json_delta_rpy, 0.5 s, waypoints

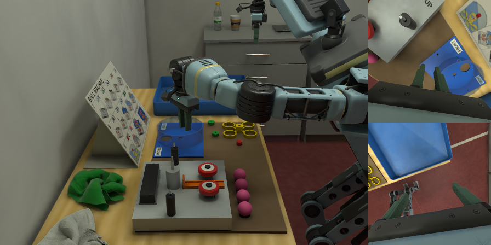R 380 -486 294, 0 0 -100, 0 -100 0, 110. L 619 163 140, 0 1 -100, 68 -74 -1, 23. Base. Camera 413 1374 728, 15 -89 -42, -99 -16 -3

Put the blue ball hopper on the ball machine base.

{"right": {"position": {"x": 0.0, "y": 0.1, "z": 0.0}}, "left": {"position": {"x": -11.1, "y": -75.8, "z": -45.4}, "rotation": {"roll": -0.4, "pitch": 0.1, "yaw": -2.0}}, "base": {"forward": 0.0, "left": 0.2, "turn_left": 0.0}}
